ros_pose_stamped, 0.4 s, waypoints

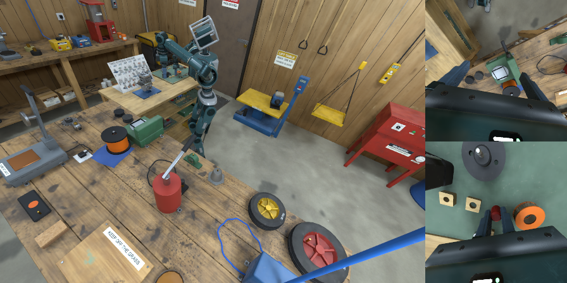R 213 -649 893, 0 0 -100, -32 -95 0, 21. L 390 357 1351, 0 0 -100, 0 100 0, 110. Base. Camera 433 1571 1887, -26 -67 -69, -96 25 12
right_pose: {position: {x: 0.2134, y: -0.6494, z: 0.8931}, orientation: {x: 0.987, y: -0.162, z: 0.002, w: 0.001}}
right_gripper: {position: 0.0205}
left_pose: {position: {x: 0.3900, y: 0.3570, z: 1.3510}, orientation: {x: -0.001, y: 1.000, z: -0.001, w: 0.002}}
left_gripper: {position: 0.1100}
base: {forward: 0.0000, left: 0.0000, turn_left: 0.000}

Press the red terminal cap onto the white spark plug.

right_pose: {position: {x: 0.2208, y: -0.6410, z: 0.9181}, orientation: {x: 0.986, y: -0.167, z: 0.004, w: -0.003}}
right_gripper: {position: 0.0107}
left_pose: {position: {x: 0.3893, y: 0.3571, z: 1.3513}, orientation: {x: -0.001, y: 1.000, z: -0.001, w: 0.000}}
base: {forward: -0.0003, left: -0.0002, turn_left: 0.000}
